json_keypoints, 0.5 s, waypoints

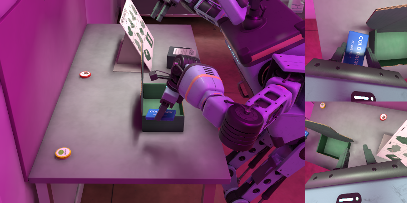R 441 -262 338, 51 24 -82, 41 -91 -1, 40. L 462 185 151, 37 -12 -92, -32 -95 0, 56. Base. Camera 583 1260 888, -7 -84 -54, -100 8 2
{"right": {"points": [379.5, -291.2, 436.7, 428.8, -235.0, 338.2, 453.5, -289.2, 337.6]}, "left": {"points": [417.7, 199.3, 261.8, 449.8, 149.0, 151.1, 473.6, 220.7, 151.2]}, "base": [0.0, 0.0, 0.000]}

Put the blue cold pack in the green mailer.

{"right": {"points": [379.9, -291.8, 436.5, 429.1, -235.9, 337.8, 453.7, -290.1, 337.3]}, "left": {"points": [402.4, 52.2, 219.7, 440.7, 14.7, 106.7, 445.6, 85.1, 107.0]}}
